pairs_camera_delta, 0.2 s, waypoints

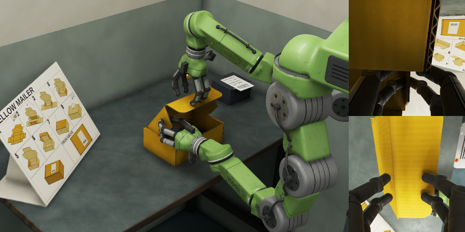R 49 -66 1827, -11 82 56, 69 47 -56, 49, tips 19 -33 147, 18 32 146, -18 32 146, -18 -33 146. L -33 32 1837, -68 -37 63, -73 34 -60, 0, tips 19 8 146, 18 -4 145, -18 -6 145, -18 7 146. Base. Camera 1876, 3 -86 -50

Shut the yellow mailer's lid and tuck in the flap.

R: position x=-8 y=+17 z=+18 rotation rx=+1.4 ry=-0.5 rz=+1.0 grip=+3 thumb thumb_x=+0 thumb_y=+0 thumb_z=+0 index index_x=+0 index_y=+3 index_z=+1 middle middle_x=+0 middle_y=+2 middle_z=+1 ring ring_x=+0 ring_y=+0 ring_z=+0 | L: position x=+0 y=-1 z=+0 rotation rx=-0.4 ry=+0.0 rz=-0.1 thumb thumb_x=+0 thumb_y=-22 thumb_z=-12 index index_x=+0 index_y=+35 index_z=-27 middle middle_x=+0 middle_y=+29 middle_z=-18 ring ring_x=+0 ring_y=-36 ring_z=-26 | base forward=+0 left=+0 turn_left=+0.0
